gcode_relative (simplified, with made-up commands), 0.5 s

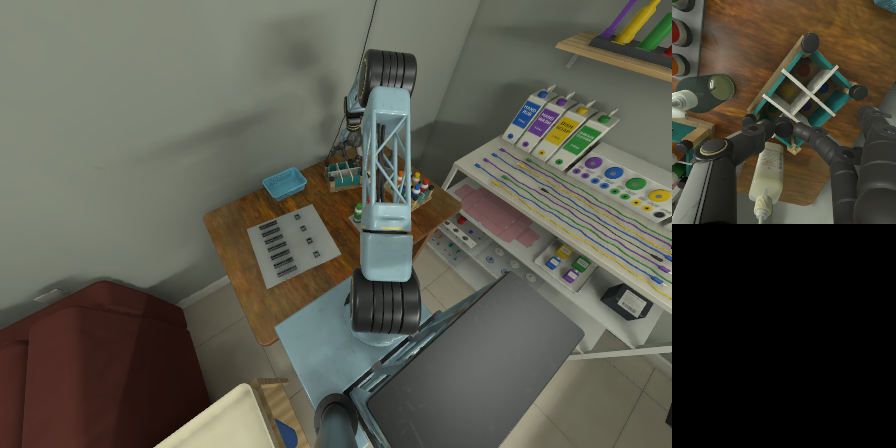R 745 -436 168, 0 0 -100, 96 28 0, 22, tips 0 -24 176, 30 102 173, 0 21 178, -30 107 171. Camera -1 163 948, 47 -32 -82, -56 -83 0

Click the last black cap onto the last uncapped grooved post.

G91 G1 X45.9 Y-70.4 Z-12.4 A0.1 B0.0 C7.0 S7.8
